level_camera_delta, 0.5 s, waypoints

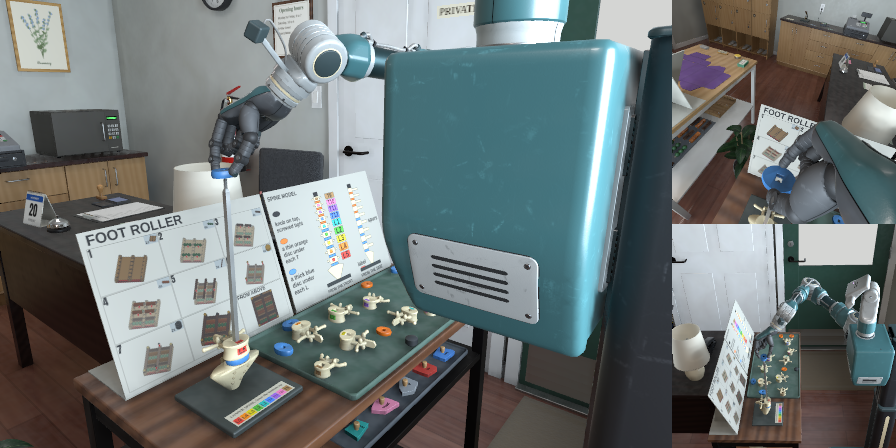R -171 112 740, -28 89 -35, -78 0 63, 16, tips 15 25 124, 15 67 125, 6 45 62, -10 43 56, -22 41 51. Base. Camera 522, 0 27 96, 100 1 0

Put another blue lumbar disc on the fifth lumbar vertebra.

R499689501501501500485t501511498i501490498m500500500r500500500l500500500 B500500500
